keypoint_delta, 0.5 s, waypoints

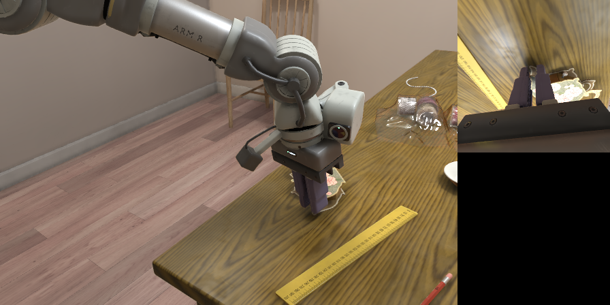R 104 364 525, 16 98 13, -60 0 80, 12. Camera 391, -4 46 89, 100 8 0

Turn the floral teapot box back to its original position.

R499494507497500494511500492
